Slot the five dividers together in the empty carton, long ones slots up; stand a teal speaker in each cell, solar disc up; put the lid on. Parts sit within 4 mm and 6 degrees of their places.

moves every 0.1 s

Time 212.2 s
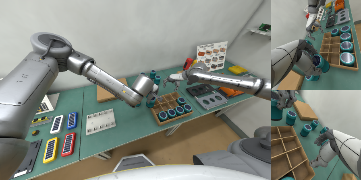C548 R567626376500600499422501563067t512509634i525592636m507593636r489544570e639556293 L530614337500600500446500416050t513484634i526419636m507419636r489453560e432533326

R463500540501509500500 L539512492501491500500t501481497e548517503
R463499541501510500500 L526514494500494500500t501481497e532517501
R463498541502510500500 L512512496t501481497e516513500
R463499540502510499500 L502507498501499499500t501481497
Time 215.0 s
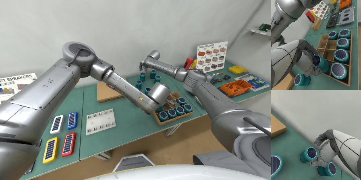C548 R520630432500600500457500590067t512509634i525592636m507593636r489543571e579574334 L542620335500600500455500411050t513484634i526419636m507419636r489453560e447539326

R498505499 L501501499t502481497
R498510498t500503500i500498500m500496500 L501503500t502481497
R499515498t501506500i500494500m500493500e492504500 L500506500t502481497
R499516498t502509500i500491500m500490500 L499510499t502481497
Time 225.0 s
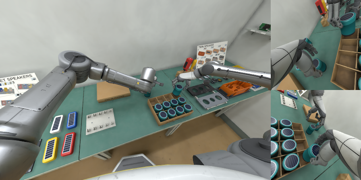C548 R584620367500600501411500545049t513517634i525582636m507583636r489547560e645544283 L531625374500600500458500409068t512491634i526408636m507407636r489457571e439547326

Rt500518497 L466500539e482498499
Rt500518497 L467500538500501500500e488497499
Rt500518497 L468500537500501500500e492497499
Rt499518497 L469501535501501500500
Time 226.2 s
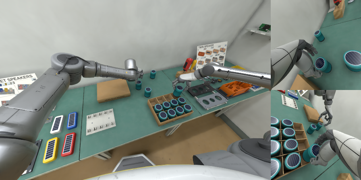C548 R584621366500600500411500545049t513517634i525582636m507583636r489547560e646544282 L508630402500600500455500411068t512491634i526408636m507407636r489457571e431549326

Rt499518497
Rt499518497
R499498499t499518497
Rt498518497
Rt498518497
Rt498518497
Rt498518497
Rt498518497 L499499498
R497500498t498518497m501490498 L499503498
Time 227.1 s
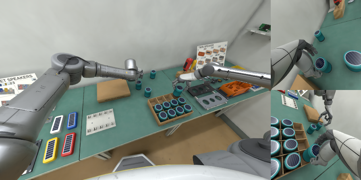C548 R584621366500600500411500545049t513517634i525582636m507583636r489547560e645544282 L508631402500600500455500411068t512491634i526408636m507407636r489457571e431549325

R497502497t498518497 L499508499t500499500i500501500m500502500
R498505497t498518497 L499513499t501495500i500505500m500505500
R498507498t498518497 L500517498t501492500i500508500m500509500
R499512499t498518497 L500514498t502490500i500511500m500511500e507511499
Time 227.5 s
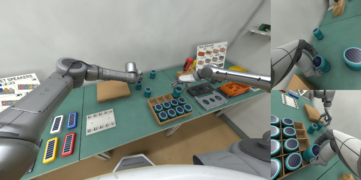C548 R583625366500600500411500545050t513517634i526582636m508583636r489547560e645546282 L508637402500600500455500411056t513486634i526414636m507414636r489457571e432554325

R499518499t498518497 L499509498t502490500i500505500m500505500e505506499
R499522499t498518497 L499504499t500502500i500505500m500501500
R499523499t498518497 Lt500497500i499502500m500503499
R499518499t498518497 Lt500491499i499505499m500506498r500500498
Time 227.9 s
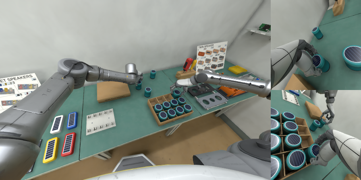C548 R583635366500600500411500545050t513517634i526582636m508583636r489547560e645551284 L508639402500600500455500411052t513486634i526418636m506417635r489457571e433555325

R500512499t498518497 L499499498t501482498i499507499m500509498r500500497
R500507498t498518497 L499493498t501481497i499507499r500500497
R499504498t498513498i500493499m499492498 L499485498t501481497i499509499m500509498r500500497
Rt499505500i500498500m500497500 L499471497t501482497m500510498r500500497
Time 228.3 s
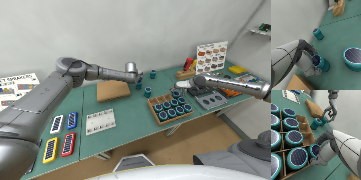C548 R583638366500600500411500545050t513517634i526582636m507583636r489547560e644554284 L508635402500600500455500411050t513483634i526418636m506418635r489457567e432553325

Rt500499500i500501500m500501500 L501460494t501482497r500500497
R499492499e499503501 L506456486t501482497r500500497e495469501
R499485499i499501500m500501500e500495501 L512459476t501482497r500499497e496469500
R497479502500502500500t500499500i500501500m500501500 L517468466t501482497r500499497e497475499
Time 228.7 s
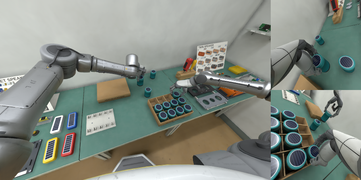C548 R583634366500600500411500546053t513515634i526584636m507585636r489547560e644553284 L512618395500600501455501411049t513484634i526418636m506418636r489456563e428540325

R495477508500504500500t500498500i500503500m500503500 L520477460t501482497r500499497
R488481522500509500500t499494500i500507500m500507500r500499503 L523485457t501482497r500499498
R481486536500515500500t499494500i500508500m500507500r500499506 L524492455t501482497
R477492544500518500500t499496500r500499506 L524498455t501482497r499498499e509498501
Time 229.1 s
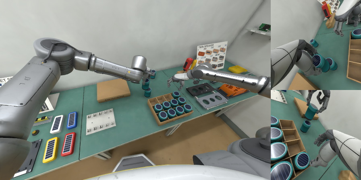C548 R578627378500600499420500560066t512509634i526591636m508592636r489546564e642553289 L522612376500600501455501411049t513484634i526418636m506418636r489455561e428536325

R476495547500519500500r500499506 L523500456t501482497e513500502
R476496548501519499500r500498505 L523502456t501482497e514504502
R476497547502519499500r500498504 L523504457t501482497e517506502
R476499547502519499500 L520510461t501482497e517510502
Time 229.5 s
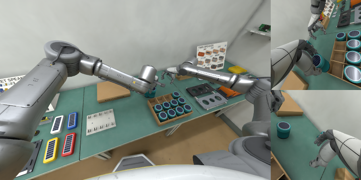C548 R568627399500600499440501580068t512509634i526592636m508593636r489543571e631562303 L532616358500600500455500411049t513484634i526418636m506418636r488453560e434538326

R476498548502519499500 L517513467t501482497e516512502
R475500547501520499500 L510514478t501482497e512513501
R475499547502520500500 L504511490t501482497e508509501
R475499547502519499500 L501506495t500482497e505506501
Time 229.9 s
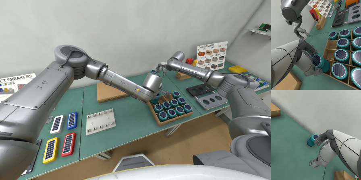C548 R558626420499600499466501594068t512509634i526592636m508593636r489543571e614569318 L537621350500600500455500411049t513484634i526418636m506418636r488453560e439542326

R476501546502519499500 Lt500482497
R477503543502518499500 Lt500482497
R479505539502516499500 Lt500482497
R485507528502512499500 Lt500482497
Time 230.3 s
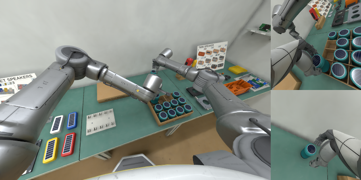C548 R549628439499600499490501599068t512509634i526592636m508593636r489543571e590572331 L537621350500600500455500411049t513484634i526418636m506418636r488453560e439543326

R491507516502508499500 Lt500482497
R496504506 Lt500482497
R499501500501501499500 Lt500482497
Lt500482497
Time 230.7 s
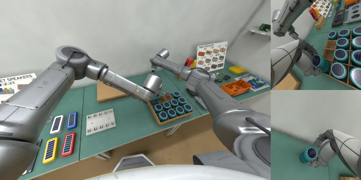C548 R548630442500600500495500600068t512509634i526592636m508593636r489543571e582573333 L537621350500600500455500411049t513484634i526418636m506418636r488453560e440543326

Lt500482497
L499499500t500482497
R498503498 L499503500t500482497
R498508498t500501500i500499500m499498500 L500507500t500482497
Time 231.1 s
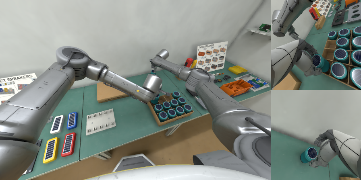C548 R547632442500600500495500600068t512509634i526592636m508593636r489543571e582573333 L537622350500600500455500411049t513484634i526418636m506418636r488453560e440543326

R499513498t501504500i500496500m499494500 L500512500t500482497
R499516498t501507500i500492500m499491500 L500516499t500482497
R499513498t502510500i500490500m500489499 L500521499t500482497
R499508498t502510500i500490500m500494499 L499524499t500482497e504519499
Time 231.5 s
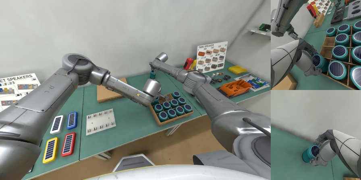C548 R547638442500600500495500600052t513515634i526583636m507583636r489543571e579576333 L537631351500600500455500411049t513484634i526418636m506418636r488453560e441549326

R500503498t500498500i500495500m500499500e493500502 L499521498t500482497e503516498
Rt500502499i500499499m500498499 L500514498t500482497e501514498
Rt500509499i499496499m500494499r500500498 L499508499t500482497e501507499
R499498497t501517498i499493499m500491498r500500497 L498505499t500486498i499507499m500507498
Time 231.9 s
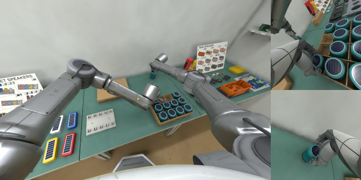C548 R547639442500600500495500600051t513515634i526582635m507583635r489543570e579576333 L537637350500600500455500411049t513484634i526418636m506418636r488453560e442555325

R499492497t501518498i499492499m500491498r500500497 L499502499t500495500i500502500m500502500
R500483496t501518498i499490499m500489498r500500497 L499499499t500501500i500499500m500499500
R502470490500497500500t501518497r500500497 L499494499
R504462480500493500500t501518497r500500497 L499488499i500499500m500499500
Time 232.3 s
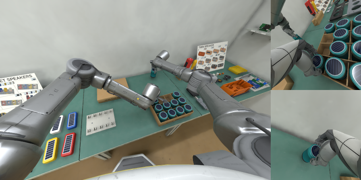C548 R548630439500600500492500600049t513516634i526580636m507582636r489543566e584574332 L537636350500600500455500411053t513486634i526417636m506417636r488453560e442555325

R508464467500488500500t501519497r500501497 L499480500t500500499i500499500m500499500
R510472456499484500500t501519497r500501497 L498476503t500502500i500497500m500497500
R512480451499482500500t501519497r500501497e550488477 L494478516500498500500t499506500i500492500m500492500r500501503
R512487450499482501500t501518497e547488474 L489484530500496500500t499506501i500491500m500491500r500501506e496487501
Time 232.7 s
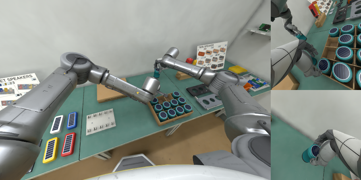C548 R553620421501600502469499595049t513516634i526580636m507582636r489544562e607569324 L535627356500600500457500410062t512489634i526412636m506412636r489454562e439549326

R512493449498481501500t501519497r500501498e542489473 L485492539500494500500t499503500e497492500
R512496449498481500500t501519497e538488472 L485497542500494500500r500501506e499498500
R512498449499481500500t501519497r500502499e534487472 L485501540501495500500r501501505e501503500
R513498449498481501500t501519497 L487505534501495500500r501502504e502506499
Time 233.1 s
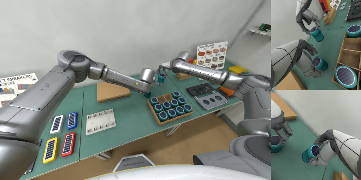C548 R558619399501600501444499583049t513516634i526580636m507582636r489546561e625564310 L529627374500600500464500407068t512491634i526407636m506407636r489455569e438547326

R513498449498481501500t501519497 L491508522
R512499449499481500500t501519497 L495508510501498499500r500501501
R512500449499482500500t501519497 L498505503
R512499450498482500500t501519497
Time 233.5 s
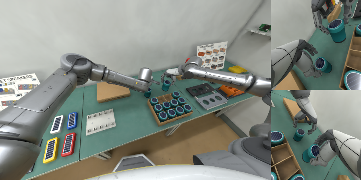C548 R564620378501600501423500564049t513516634i526580636m507582636r489547560e637556296 L528631379500600500467500406068t512491634i526407636m506407636r489457571e439550326

R511500453498482501500t501519497
R510502457499484501500t501519497
R507503468499489500500t501519497
R504502480499493500500t501519497
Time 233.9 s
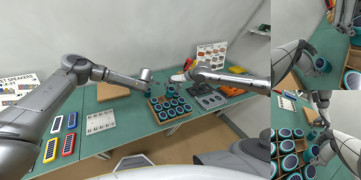C548 R568621363500600501412500547049t513516634i526580636m507582636r489547560e644549286 L528631379500600500467500406068t512491634i526407636m506407636r489457571e439550326

R501501491t501519497
R500500497499499500500t501519497
Rt501519497
Rt501519497
R499498498t501519497
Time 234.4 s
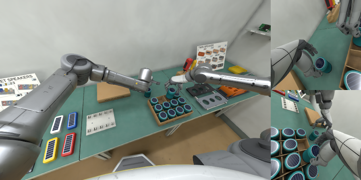C548 R568621361500600500411500546049t513516634i526580636m507582636r489547560e644548285 L528631379500600500467500406068t512491634i526407636m506407636r489457571e439550326

R498499498t501519497
R497501498t501519497
R497504498t501519497
R498507498t501519497
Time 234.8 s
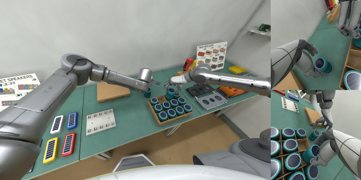C548 R568623361500600500411500546049t513516634i526580636m507582636r489547560e644549285 L528631379500600500467500406068t512491634i526407636m506407636r489457571e439550326

R499512498t501519497
R499517499t501519497
R499522499t501519497 L499503499
R499523499t501519497 L499508499t500498500i500501500m500502500
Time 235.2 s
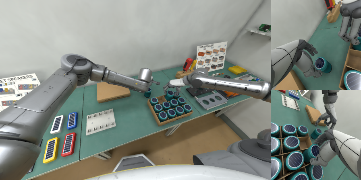C548 R568631361500600500411500546049t513516634i526580636m507582636r489547560e643554286 L528631379500600500467500406068t512491634i526407636m506407636r489457571e439551326

R499519499t501519497 L499513499t501495500i500504499m500505499
R499512499t501519497 L499516499t501491500i500508499m500509499
R499507498t501519497 L499514498500500500500t502489500i500510500m500510500
R499504498t501514498i499494499m500492498 L500509499t501491500i500506500m500506500
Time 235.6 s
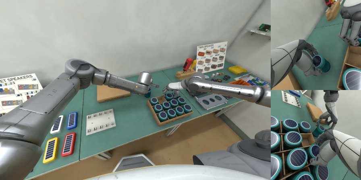C548 R567638361500600500411500546049t513516634i526580636m507582636r489547560e643558286 L528638379500600500467500406053t513484634i526415635m506415635r489457571e440556325

Rt500505500i500498500m500497500 L500504499t500498500i499500500m500499500
Rt500499500i500501500m500501500 Lt500491499i499501500m500501499r500499498
R499494499 Lt501484498i499505500m500504499r500500497
R499487499i500501500m500501500 L499499499t501485498m500506499r500500497
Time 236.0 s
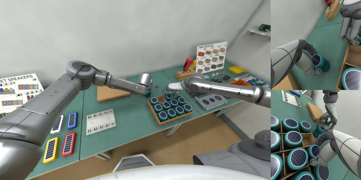C548 R567637361500600500411500546053t512513634i526582636m507583636r489547560e643558286 L528639379500600500467500406051t513483634i525415635m506416635r489456569e440557325

R500473498t500499500i500501500m500501500e502482501 L499492499t501482497i499510499m500509498r500500497e502493501
R502463497500501500500t500498500i500503500m500503500 L499483499t501483497r500500497e501486502
R508461492500505500500t499495500i500508500m500508500r500499503 L501467497t501483497m500510498r500500497e501476503
R514466486500510500500t499494500i500510500m500509500r500499506 L505454493t501483497r500499497
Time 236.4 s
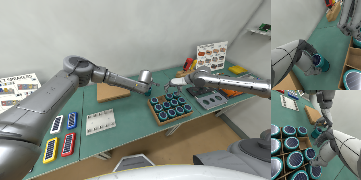C548 R569624359500600500413500549058t512512634i526585636m507587636r489546561e645547283 L528632379500600500467500406050t513482634i526416636m506416635r489456565e439550326

R520478481500514500500t499496500r500499506 L513450485500501500500t501483497r500499497
R524490478499516500500t500499500r500499506 L520455478t500483497m500509498r500499497
R523498479499515500500t500501500r500498505 L529470471500502500500t500483497r500499497e520479500
R520502482500514500500 L535484465t500483497e529488498
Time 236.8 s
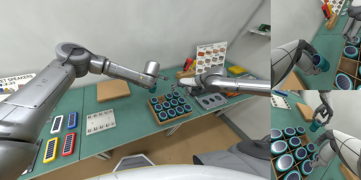C548 R579619351500600500426500567068t512508634i526593636m507593636r489544569e649536271 L537615371501600500465501406050t513482634i526416636m506416635r489455562e443540327

R514504487500510500500r500499502 L536495464500502501500t500483497r500499499
R508506491500506500500 L533502466t500483497r500499499
R503502496 L523506476500501500500t500483497
R500501497 L513513485t500483497
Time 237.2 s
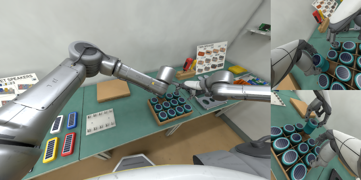C548 R583620348500600500433500574068t512509634i526593636m507593636r489543571e649531267 L550615357500600500463500407050t513482634i526416636m506416635r489454560e454539326

L505515493500501499500t500483497
L500514497t500483497
L499508499t500483497
L499502499500500500500t500483497
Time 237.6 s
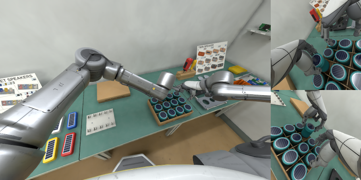C548 R584620348500600500433500574068t512509634i526593636m507593636r489543571e649531266 L552621356500600500463500407050t513482634i526416636m506416635r489454560e456544325

R499499498 Lt500483497
Lt500483497
Lt500483497
L499502499t499483497e505500500
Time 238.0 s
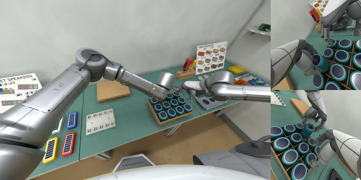C548 R583620348500600500433500574068t512509634i526593636m507593636r489543571e649531266 L552621356500600500463500407050t513482634i526416636m506416635r489454560e456544325

L499507499t499483497
L499512499t499483497i500510498
L499517499t499483497
L499522499t499483497
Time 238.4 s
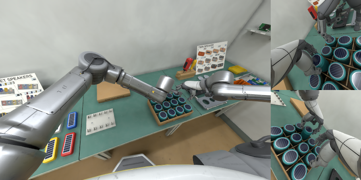C548 R583619348500600500433500574068t512509634i526593636m507593636r489543571e649531266 L552628356500600500463500407049t513482634i527416635m506417635r489454560e457547325

L499524499t499482497i499509499
L499520498t499482497e506514498
L499514499t499482497
L499507499t499482497
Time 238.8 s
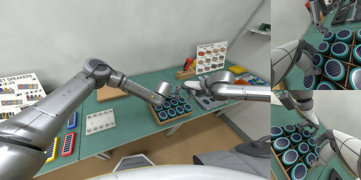C548 R583619348500600500433500574068t512509634i526593636m507593636r489543571e649531266 L552636356500600500463500407049t513482634i527416635m507417635r489454560e458553324

L499504499t499487498i499507499m500506499
L499502499t500496500i500502500m500502500
Lt500501500i500499500m500499500
L499493498
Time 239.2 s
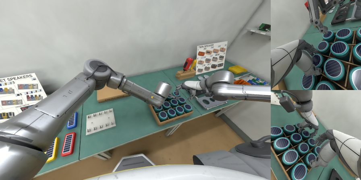C548 R584619348500600500433500574068t512509634i526593636m507593636r489543571e649531266 L552637356500600500463500407052t513484634i527415635m507415635r489454560e458555324

R499499499 L499486499i500499500m500499500
R498496499 L496479500t500501500i500499500m500499500
R496494500500501500500 L490476500500498500500t500502500i500497500m500497500
R487494506499502501500 L475480503499496499500t499506500i500494500m500494500r500501503e478485504
